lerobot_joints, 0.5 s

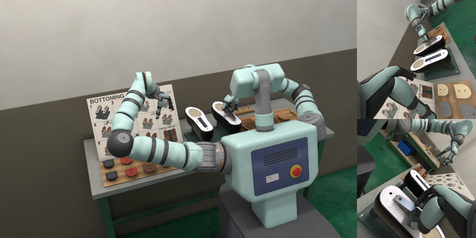R joints 93 56 -43 114 -102 92 144, 448 -39 166, 0 0 -100, 0 100 0, 6, tips 14 25 91, 15 49 92, 5 37 53. L joints 67 110 -18 115 -74 87 138, 435 286 249, 0 0 -100, -58 82 0, 81, tips 13 10 103, 18 -89 104, 3 -90 105. Torso joints 118. Base. Camera -710 601 913, 82 -27 -51, -33 -94 -4
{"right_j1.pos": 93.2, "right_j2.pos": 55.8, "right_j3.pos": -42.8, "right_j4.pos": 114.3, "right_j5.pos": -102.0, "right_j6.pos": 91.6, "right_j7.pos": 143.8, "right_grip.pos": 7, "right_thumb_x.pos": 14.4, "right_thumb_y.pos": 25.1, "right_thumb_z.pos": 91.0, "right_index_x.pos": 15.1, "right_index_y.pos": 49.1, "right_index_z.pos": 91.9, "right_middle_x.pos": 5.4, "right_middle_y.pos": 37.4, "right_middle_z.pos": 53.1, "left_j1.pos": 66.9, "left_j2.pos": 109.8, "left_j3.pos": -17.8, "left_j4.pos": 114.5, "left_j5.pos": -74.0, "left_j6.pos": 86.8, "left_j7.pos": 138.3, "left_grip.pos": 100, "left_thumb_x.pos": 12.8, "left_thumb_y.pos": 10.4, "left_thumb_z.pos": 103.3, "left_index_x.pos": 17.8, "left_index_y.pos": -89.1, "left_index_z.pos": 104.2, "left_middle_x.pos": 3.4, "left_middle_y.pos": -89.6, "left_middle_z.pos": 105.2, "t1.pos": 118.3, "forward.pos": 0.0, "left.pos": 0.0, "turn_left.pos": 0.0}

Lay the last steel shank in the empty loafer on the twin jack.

{"right_j1.pos": 91.6, "right_j2.pos": 54.7, "right_j3.pos": -43.6, "right_j4.pos": 112.3, "right_j5.pos": -100.4, "right_j6.pos": 92.0, "right_j7.pos": 143.0, "right_grip.pos": 0, "right_thumb_x.pos": 15.0, "right_thumb_y.pos": 33.3, "right_thumb_z.pos": 87.5, "right_index_x.pos": 16.5, "right_index_y.pos": 42.0, "right_index_z.pos": 88.2, "right_middle_x.pos": 5.4, "right_middle_y.pos": 37.0, "right_middle_z.pos": 53.4, "left_j1.pos": 66.9, "left_j2.pos": 109.8, "left_j3.pos": -17.8, "left_j4.pos": 114.5, "left_j5.pos": -73.9, "left_j6.pos": 86.8, "left_j7.pos": 138.2, "left_grip.pos": 100, "left_thumb_x.pos": 12.7, "left_thumb_y.pos": 10.3, "left_thumb_z.pos": 103.3, "left_index_x.pos": 17.8, "left_index_y.pos": -89.1, "left_index_z.pos": 104.3, "left_middle_x.pos": 3.4, "left_middle_y.pos": -89.5, "left_middle_z.pos": 105.2, "t1.pos": 118.3, "forward.pos": 0.0, "left.pos": 0.1, "turn_left.pos": 0.0}
